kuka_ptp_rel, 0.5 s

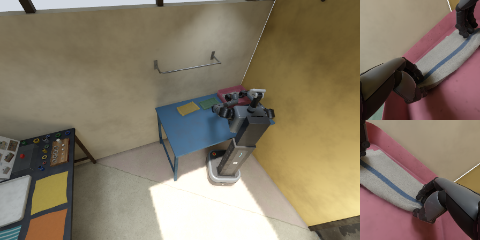R joints 38 32 -26 73 40 -49 5, 747 -228 40, 17 5 -98, 93 32 17, 25, tips 17 27 123, 26 69 126, 6 68 124, -15 73 122. L joints 51 14 -61 74 5 -76 81, 671 -33 39, 16 2 -99, -97 -19 -17, 24, tips 17 -27 123, 25 -68 125, 6 -67 124, -15 -70 122. Torso joints 629. Base. Camera -977 704 1469, 66 -3 -75, 0 -100 5

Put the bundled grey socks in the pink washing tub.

R: PTP_REL {A1 1.09, A2 0.36, A3 -0.34, A4 -0.33, A5 1.27, A6 -3.61, A7 0.04}
R: GRIP(41.4)
R: SET_thumb({thumb_x 0.1, thumb_y 1.4, thumb_z 0.2})
R: SET_index({index_x -0.3, index_y -0.9, index_z -0.1})
R: SET_middle({middle_x 0.0, middle_y 1.6, middle_z 0.0})
R: SET_ring({ring_x 0.2, ring_y -1.6, ring_z -0.6})
L: PTP_REL {A1 0.35, A2 -0.62, A3 1.09, A4 0.02, A5 2.69, A6 -1.59, A7 -1.78}
L: GRIP(40.3)
L: SET_thumb({thumb_x 0.0, thumb_y -1.8, thumb_z 0.0})
L: SET_index({index_x -0.2, index_y 1.1, index_z 0.4})
L: SET_middle({middle_x 0.0, middle_y -1.4, middle_z 0.1})
L: SET_ring({ring_x -0.4, ring_y -1.6, ring_z -0.3})
